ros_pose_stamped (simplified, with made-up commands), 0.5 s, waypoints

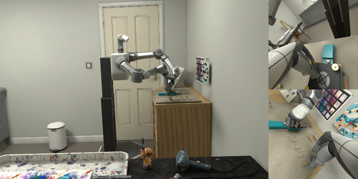R 549 -248 1024, 0 0 -100, 80 59 0, 6, tips 17 35 122, 18 67 124, 7 47 80, -10 44 71. L 558 -34 943, 0 0 -100, 77 63 0, 3, tips 18 -37 122, 19 -65 124, 7 -48 67, -11 -47 60. Base. Camera 313 -2492 1437, -5 98 -18, 100 4 -4
right_pose: {position: {x: 0.5490, y: -0.2476, z: 1.0239}, orientation: {x: 0.450, y: 0.893, z: -0.001, w: 0.001}}
right_gripper: {position: 0.0063}
right_thumb: {thumb_x: 0.0170, thumb_y: 0.0346, thumb_z: 0.1222}
right_index: {index_x: 0.0184, index_y: 0.0670, index_z: 0.1240}
right_middle: {middle_x: 0.0066, middle_y: 0.0472, middle_z: 0.0799}
right_ring: {ring_x: -0.0105, ring_y: 0.0439, ring_z: 0.0714}
left_pose: {position: {x: 0.5585, y: -0.0339, z: 0.9431}, orientation: {x: 0.428, y: 0.904, z: -0.002, w: 0.000}}
left_gripper: {position: 0.0032}
left_thumb: {thumb_x: 0.0175, thumb_y: -0.0373, thumb_z: 0.1220}
left_index: {index_x: 0.0185, index_y: -0.0651, index_z: 0.1238}
left_middle: {middle_x: 0.0072, middle_y: -0.0483, middle_z: 0.0674}
left_ring: {ring_x: -0.0108, ring_y: -0.0470, ring_z: 0.0601}
base: {forward: 0.0000, left: 0.0000, turn_left: 0.000}

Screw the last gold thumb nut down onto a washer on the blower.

right_pose: {position: {x: 0.5488, y: -0.2474, z: 1.0237}, orientation: {x: 0.450, y: 0.893, z: 0.000, w: 0.001}}
right_gripper: {position: 0.0061}
right_thumb: {thumb_x: 0.0166, thumb_y: 0.0351, thumb_z: 0.1222}
right_index: {index_x: 0.0183, index_y: 0.0666, index_z: 0.1238}
right_middle: {middle_x: 0.0066, middle_y: 0.0474, middle_z: 0.0801}
right_ring: {ring_x: -0.0105, ring_y: 0.0439, ring_z: 0.0706}
left_pose: {position: {x: 0.5572, y: -0.0363, z: 0.9422}, orientation: {x: 0.833, y: 0.553, z: 0.000, w: -0.003}}
left_gripper: {position: 0.0000}
left_thumb: {thumb_x: 0.0155, thumb_y: -0.0441, thumb_z: 0.1199}
left_index: {index_x: 0.0205, index_y: -0.0565, index_z: 0.1196}
left_middle: {middle_x: 0.0072, middle_y: -0.0483, middle_z: 0.0673}
left_ring: {ring_x: -0.0108, ring_y: -0.0464, ring_z: 0.0603}
base: {forward: 0.0001, left: -0.0001, turn_left: 0.000}
